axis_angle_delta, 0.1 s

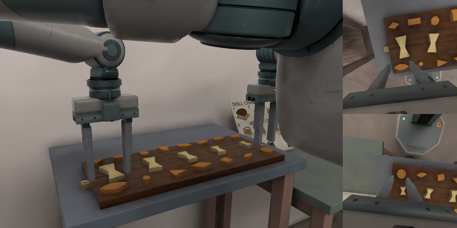R 414 -174 60, 0 0 -100, 0 100 0, 42. L 399 301 60, -2 0 -100, 4 -100 0, 68. Base. Camera -144 420 318, 87 -43 -23, -44 -90 0

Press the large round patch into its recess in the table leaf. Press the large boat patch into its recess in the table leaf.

right position: 4.4 -1.0 2.5
left position: 4.4 1.2 2.5; rotation: -0.09 -0.99 -0.15 0.4
base: 0.0 0.0 0.0
